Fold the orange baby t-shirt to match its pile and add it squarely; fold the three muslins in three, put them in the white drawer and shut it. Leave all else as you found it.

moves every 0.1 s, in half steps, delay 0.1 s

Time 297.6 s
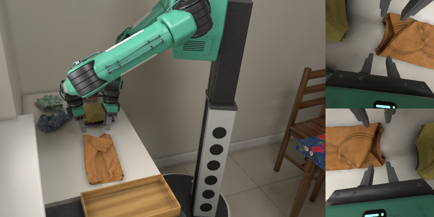C529 R447700558487599490462505592032e461629654 L422699550516599501538495408033e450601476

R509498473500490500500 L512498463500490500500 B500501477
R509498473500490500500 L510498463500492500500 B500501478
R509498473500492500500 L512498463500492500500 B500501478
R509498471498492500500 L512498465500492500500 B500500479
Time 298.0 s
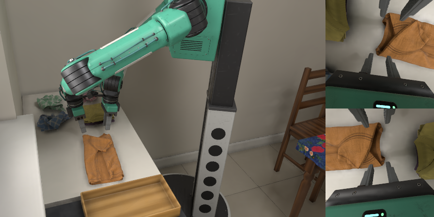C529 R447700558487599490462505592032e465629654 L422699550516599502538495408033e446599475

R509498477498492500500 L510498469498492500500 B500500480
R509498477500492500500 L509498471498492500500 B500500481
R509498479500494500500 L509498473500492500500 B500501482
R507498479500494500500e492494479 L509498473500494500500 B500501483
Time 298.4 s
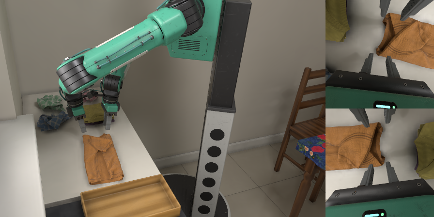C529 R447700558488599489462505592032e469629654 L421699550516599501538495408033e443598475

R506498481500494500500 L509498475500494500500 B500501484
R506498483500494502500 L509498479500494500500 B500500486
R506500487500494502500 L508498481500494502500 B500500487
R506498487500496500500 L508498483 B500500489
